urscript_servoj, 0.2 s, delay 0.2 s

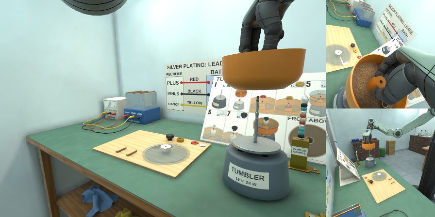R joints 23 52 66 37 -104 -63, 751 -146 296, 1 0 -100, 59 81 0, 25, tips 19 32 148, 30 76 149, 8 78 149, -13 52 67. Torso joints 756. Camera 334 -336 272, 59 79 -18, 79 -61 -4
servoj([0.3947, 0.9067, 1.1492, 0.6470, -1.8141, -1.0970])
rq_move(199)
set_thumb([0.019, 0.032, 0.148])
set_index([0.030, 0.076, 0.149])
set_middle([0.008, 0.078, 0.149])
set_ring([-0.013, 0.052, 0.067])
set_torso([0.756])

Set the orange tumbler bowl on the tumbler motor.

servoj([0.3956, 0.8934, 1.1271, 0.6439, -1.7931, -1.1141])
rq_move(232)
set_thumb([0.022, 0.062, 0.138])
set_index([0.028, 0.062, 0.145])
set_middle([0.008, 0.064, 0.144])
